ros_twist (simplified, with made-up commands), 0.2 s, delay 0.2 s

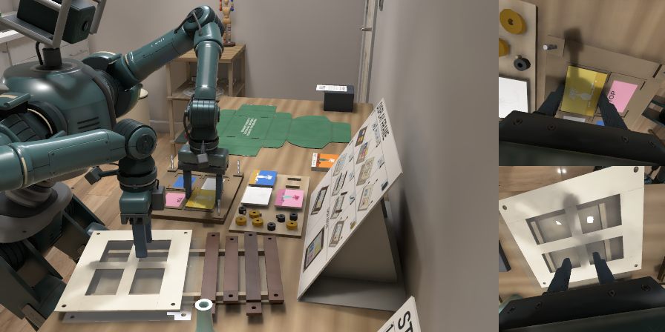R 327 -287 72, 0 0 -100, -19 98 0, 41. L 365 7 30, -5 4 -100, -100 0 5, 63. Base. Camera 660 -1060 588, -16 90 -40, 99 17 0

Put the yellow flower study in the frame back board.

right_twist: {linear: {x: 0.000, y: 0.000, z: 0.000}, angular: {x: 0.00, y: 0.00, z: 0.00}}
right_gripper: {position: 0.041}
left_twist: {linear: {x: -0.003, y: 0.000, z: -0.008}, angular: {x: -0.10, y: -0.14, z: 0.00}}
left_gripper: {position: 0.051}
cmd_vel: {linear: {x: 0.000, y: 0.000}, angular: {z: 0.00}}
